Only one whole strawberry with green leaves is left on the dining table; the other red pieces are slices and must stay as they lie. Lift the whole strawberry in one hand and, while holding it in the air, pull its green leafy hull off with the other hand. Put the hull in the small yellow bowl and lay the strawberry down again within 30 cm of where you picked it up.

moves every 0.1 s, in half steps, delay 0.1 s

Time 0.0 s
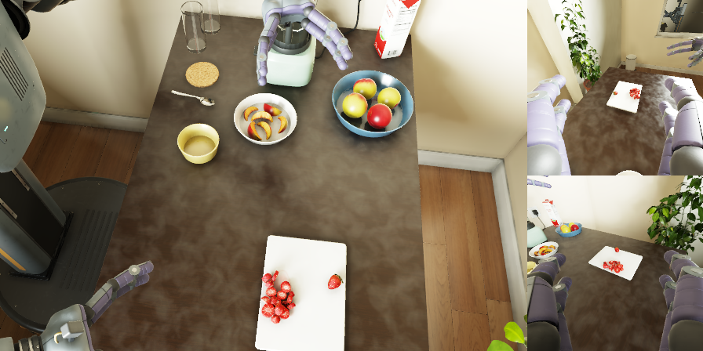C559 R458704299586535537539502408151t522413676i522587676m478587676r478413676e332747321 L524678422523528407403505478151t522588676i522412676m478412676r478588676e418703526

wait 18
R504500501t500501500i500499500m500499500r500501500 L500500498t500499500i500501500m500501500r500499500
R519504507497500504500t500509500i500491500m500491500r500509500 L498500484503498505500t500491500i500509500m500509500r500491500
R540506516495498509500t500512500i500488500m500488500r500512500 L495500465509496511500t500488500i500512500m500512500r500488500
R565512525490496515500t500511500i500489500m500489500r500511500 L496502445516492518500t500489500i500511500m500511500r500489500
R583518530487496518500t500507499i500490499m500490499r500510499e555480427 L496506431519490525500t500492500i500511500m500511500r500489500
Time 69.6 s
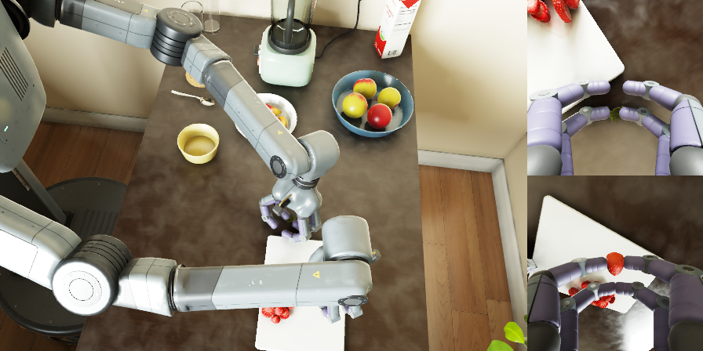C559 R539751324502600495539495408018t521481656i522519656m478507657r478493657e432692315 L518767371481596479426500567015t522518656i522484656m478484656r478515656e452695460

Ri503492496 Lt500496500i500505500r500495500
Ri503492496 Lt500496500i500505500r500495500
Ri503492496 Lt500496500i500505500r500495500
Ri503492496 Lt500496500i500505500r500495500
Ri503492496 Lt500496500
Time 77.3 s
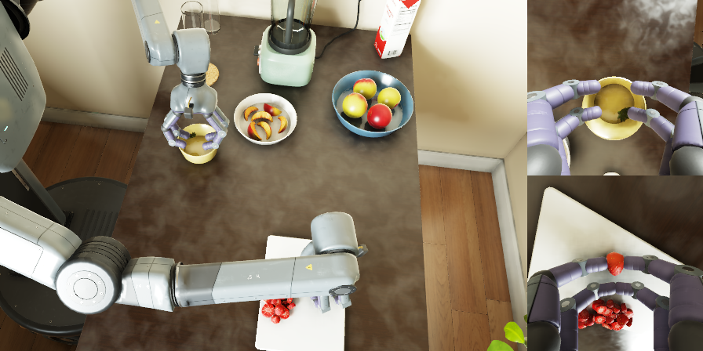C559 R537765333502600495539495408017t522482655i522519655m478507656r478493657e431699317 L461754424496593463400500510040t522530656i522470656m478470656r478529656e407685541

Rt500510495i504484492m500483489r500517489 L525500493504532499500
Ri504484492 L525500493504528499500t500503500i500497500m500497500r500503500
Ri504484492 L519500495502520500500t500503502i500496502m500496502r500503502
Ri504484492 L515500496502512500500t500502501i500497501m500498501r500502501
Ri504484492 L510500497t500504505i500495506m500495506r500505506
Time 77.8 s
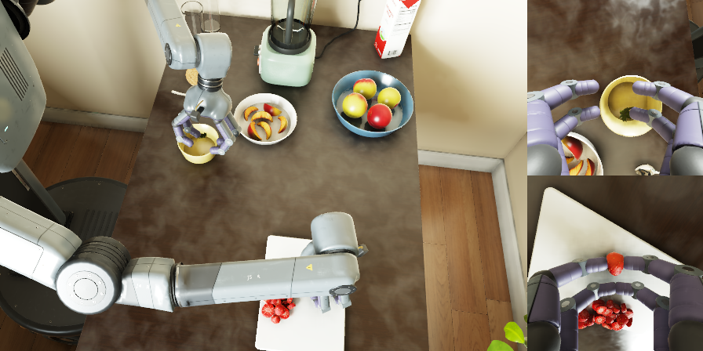C559 R537765333502600496539495408017t521482655i522519655m478507656r478493657e431699317 L467753423487594468406499535046t522533657i522467656m478467657r478533657e415690535

Ri503484492 L506502499
Ri503484492 L506504497t500504508i500494509m500494509r500506509
Ri503484492 L506504497t500503504i500499503m500499503r500502503
Ri503484492 L506502497t500505509i500495509m500495509r500505509
Ri503484492 L506502497t500501503i500499502m500499502r500501502
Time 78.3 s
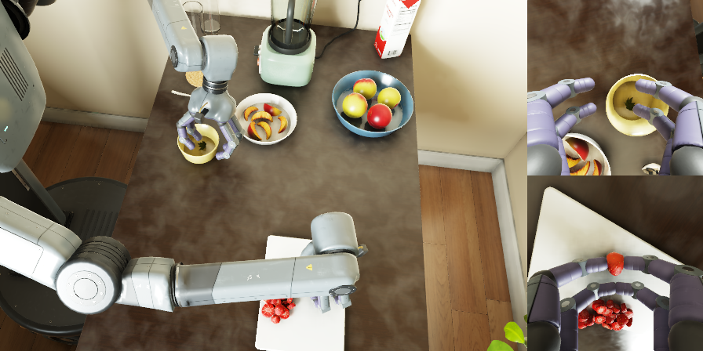C559 R537765333502600496539495408017t521482655i522519655m478507656r478493657e431699317 L469754422487594468407499537059t522538665i522460665m478460666r478540666e417691533

Ri503484492 L506502497t500507509i500493509m500493509r500506509e504496499
Ri503484492 L506504497
Ri503484492
Ri503484492 L502502500
Ri503484492
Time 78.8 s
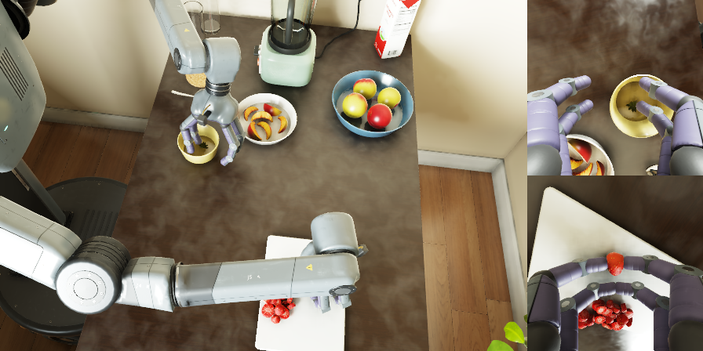C559 R537765333502600496539495408017t521482655i522519655m478507656r478493657e431699317 L471755421487594468407499537075t522547676i522452675m478452676r478547675e418691532

Ri503484492
Ri503484492
Ri503484492
Rt500508496i502487494m500486491r500514491
Rt500503499i501495498m500494497r500506497
Rt500499500i500501500m500501500r500499500
Rt500498500i500502500m500502500r500498500
Rt500497500i500502500m500503500r500497500
Rt500496500i500503500m500504500r500496500
Rt500489501i500511500m500517499r500483499
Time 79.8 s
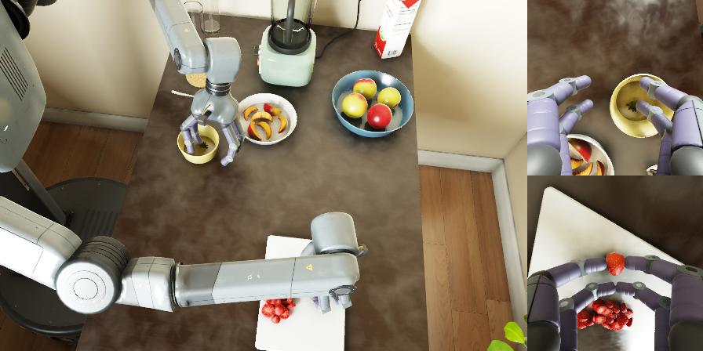C559 R537765333502600496539495408022t521480655i522521655m478509657r478491657e431699317 L471755422487594468407499537075t522547676i522452676m478452676r478547676e418691532

Rt501486501i500516503m500519499r500480499
Rt501492501i500510500r500484499
Rt501500500i500501500
Ri500495499
Rt500503499
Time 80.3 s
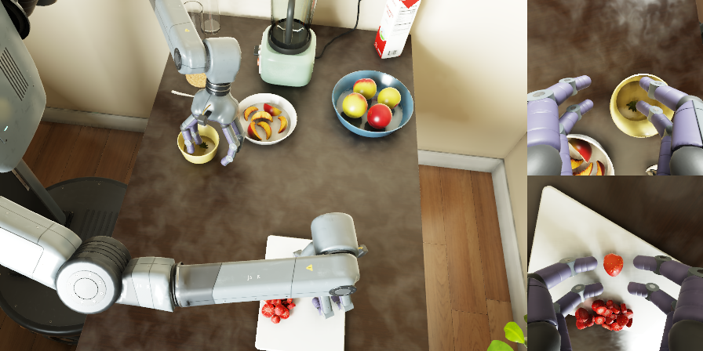C559 R537765332502600495539495408047t522468657i522534656m478529656r478471656e431699317 L471755422487594468407499537075t522547676i522452676m478452676r478547676e418691532

hold
hold
R500498500t500496500i500503500m500504500r500497500
R500488500t500493507i500510510m500510510r500490510 L500488500
R500472498t500491510 L500476500
R499456494498500498500 L498460498
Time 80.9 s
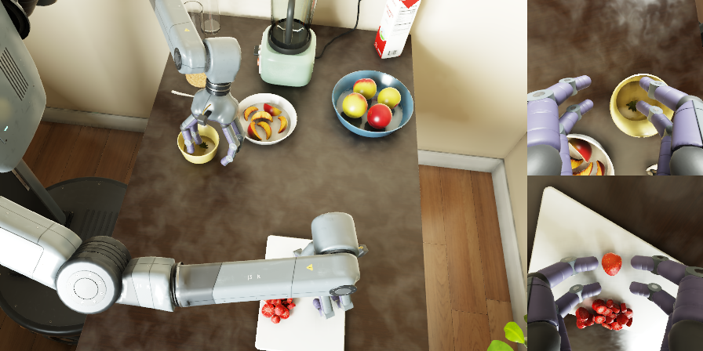C559 R537764333502600495539495408047t522467657i522533659m478533659r478466658e431698317 L471754421487594468407499537075t522547676i522452676m478452676r478547676e418691532

R497442490499500496500t500495505 L496448497
R495434481500500486500t500496503 L494436497
R492432471499500476500t500499500 L494430497
R490438458498498469500t500501499e445528430 L493428495
R489442452499498467500t500502498 L491428493500502500500
